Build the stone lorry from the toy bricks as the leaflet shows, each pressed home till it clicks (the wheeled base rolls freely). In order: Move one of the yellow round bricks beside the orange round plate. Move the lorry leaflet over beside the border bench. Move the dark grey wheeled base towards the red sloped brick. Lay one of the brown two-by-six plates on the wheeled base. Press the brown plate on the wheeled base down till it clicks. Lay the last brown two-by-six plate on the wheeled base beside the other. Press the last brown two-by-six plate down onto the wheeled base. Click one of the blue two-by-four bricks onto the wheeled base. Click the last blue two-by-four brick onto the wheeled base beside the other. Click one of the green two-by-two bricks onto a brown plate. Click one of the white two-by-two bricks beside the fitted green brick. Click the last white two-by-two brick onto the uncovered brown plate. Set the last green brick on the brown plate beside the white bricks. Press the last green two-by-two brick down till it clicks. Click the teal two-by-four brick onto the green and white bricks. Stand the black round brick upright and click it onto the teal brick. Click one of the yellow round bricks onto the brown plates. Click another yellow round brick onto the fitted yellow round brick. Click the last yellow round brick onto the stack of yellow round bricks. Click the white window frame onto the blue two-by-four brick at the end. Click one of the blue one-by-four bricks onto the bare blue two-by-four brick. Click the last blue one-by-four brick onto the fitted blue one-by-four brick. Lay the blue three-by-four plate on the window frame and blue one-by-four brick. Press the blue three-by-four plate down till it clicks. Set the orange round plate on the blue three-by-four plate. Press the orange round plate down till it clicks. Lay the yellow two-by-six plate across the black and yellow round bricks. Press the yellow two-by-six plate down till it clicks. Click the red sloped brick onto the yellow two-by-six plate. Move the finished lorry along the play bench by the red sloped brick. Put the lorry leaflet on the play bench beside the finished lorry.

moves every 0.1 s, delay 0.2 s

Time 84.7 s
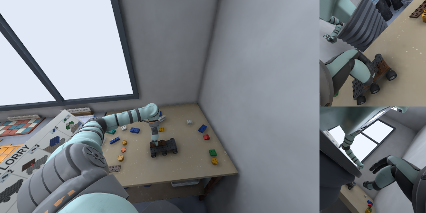C538 R545616243456550575475413543035t513516604i518563606m504564605e547608135 L485643341500600500484500599000t518463567i515463603m505463563e423588329 E540535

L498507504
L498503504i499494502
L498498503i498493502
L499493501
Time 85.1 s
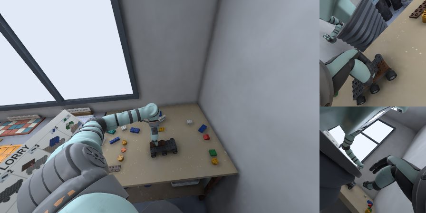C538 R545616242456550575475413543035t513516604i518563606m504564605e547608135 L485643341500600500484500599000t518463568i515463604m505463563e423588329 E540535

L500488500i499495502
L500488499i500499500
L500493498i500501500
hold
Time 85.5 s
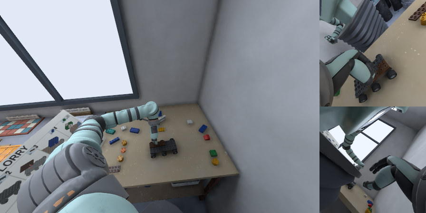C539 R545616242456550575475414543035t513516604i518563606m504564605e547607133 L484640340500600500484500599000t518463567i514458605m505463563e422586328 E540535

hold
hold
L508499500
L516499500
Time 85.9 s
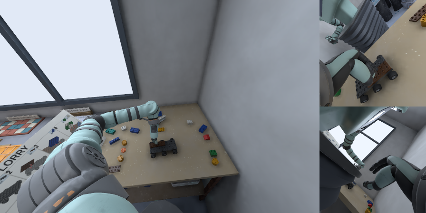C538 R545616242456550575475414543035t513516604i518563606m504564605e547608133 L484639340500600500484500599000t518463567i514459605m505463563e422585329 E540535

L519500501
L518502501
L511501500
L503500499
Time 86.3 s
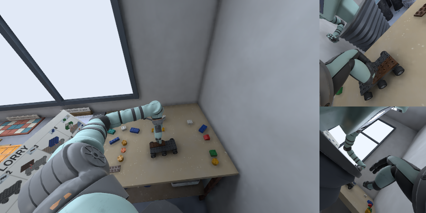C538 R545616242456550575475414543035t513516604i518563606m504564605e547607133 L491640341500600500484500599000t518463567i514460605m505463563e427587330 E540535

L500501499
L499504499
L500506499
L500506499
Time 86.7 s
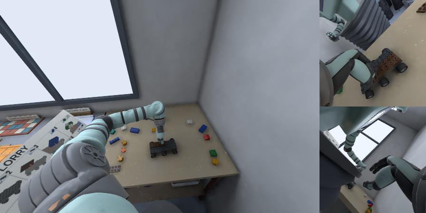C538 R545616242456550575475414543035t513516604i518563606m504564605e547607133 L493641341500600500484500599000t518463567i514460605m505463563e429588331 E540535

L500506499
L499508500
L498511501
L498513502
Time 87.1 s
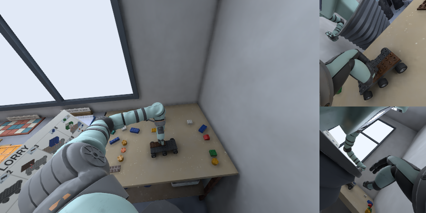C538 R545616242456550575475413543035t513516604i518563606m504564605e547608134 L493643341500600500484500599000t518463567i515462604m505463563e430589331 E540535

L497513503i499495502
L497512504
L497508504
L497504504i499493503
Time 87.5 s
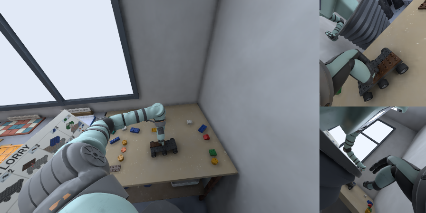C538 R545616243456550575475413543035t513516604i518563606m504564605e547608135 L493643342500600500484500599000t518463567i515465603m505463563e430590332 E540535

L498499503i499492503
L499493502i499493502
L499488500i499493502
L500486498i500499500
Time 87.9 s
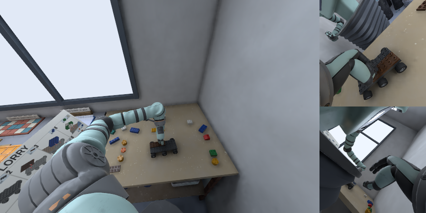C539 R545616242456550575475414543035t513516604i518563606m504564605e547607133 L493642341500600500484500599000t518463567i515460605m505463563e430589330 E540535

L500490498i500503499e499499500
hold
Li500504499
Li500502500
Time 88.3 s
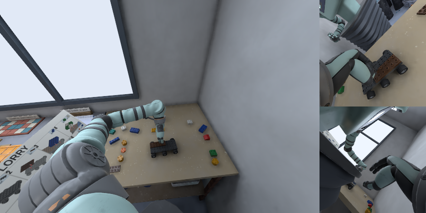C538 R545616242456550575475414543035t513516604i518563606m504564605e547607134 L493638341500600500484500599000t518463567i514457605m505463563e429587331 E540535

hold
L500498499
Li500499500
hold
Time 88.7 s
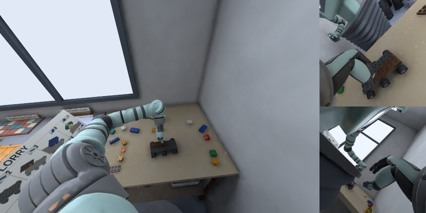C539 R545616242456550575475414543035t513516604i518563606m504564605e547607133 L493638341500600500484500599000t518463567i515461604m505463563e429587331 E540535

L500495499
L500490499i500499501
L500486499
L500484499
L499487499i499498501
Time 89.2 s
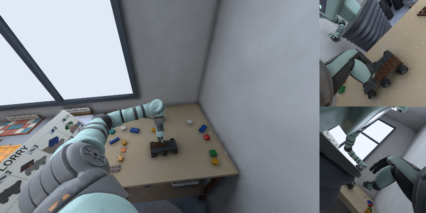C539 R545616242456550575475414543035t513516604i518563606m504564605e547607133 L493636341500600500484500599000t518463568i515462604m505463563e429586331 E540535

hold
hold
hold
Lt500499502i500497501
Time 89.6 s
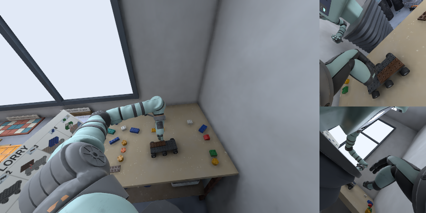C538 R545616242456550575475414543035t513516604i518563606m504564605e547607133 L493632341500600500484500599000t518463567i514460605m505463563e428583332 E540535

Lt499500513i498485503
Lt498514531i498469503
Lt496539534i499460500
Lt497544523i500463497
Lt497534507i500475496
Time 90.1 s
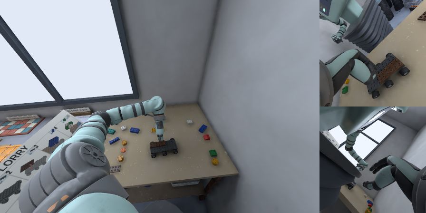C539 R545616242456550575475414543035t513516604i518563606m504564605e547607133 L493632341500600500484500599000t517464581i513449607m505463563e428583332 E540535

Lt499517499
Lt499507498
hold
Lt500498500i500505501
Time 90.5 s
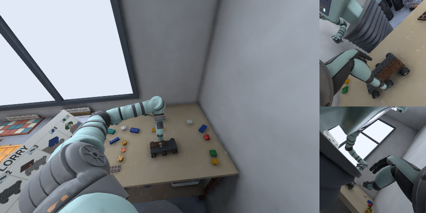C539 R545616242456550575475414543035t513516604i518563606m504564605e547607133 L493632341500600500484500599057t513507604i513413604m505463563e428583332 E540535

L496499498t500493501i500512497
L491499495t500490497i500516489
L480500490500501500500t500487491i500514487
L470502485t500487487i500510490
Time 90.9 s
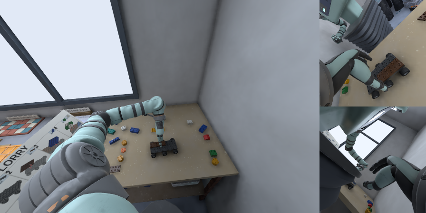C539 R545616242456550575475414543035t513516604i518563606m504564605e547607133 L492632340500600500484500599054t513507604i513417604m505463563e427583332 E540535

L462503481t500490489i500503496
L457504479500501500500t500491494i500503499
L456504478t500497498i500503500e463488476
L456506478499501501500t500496499e465488474
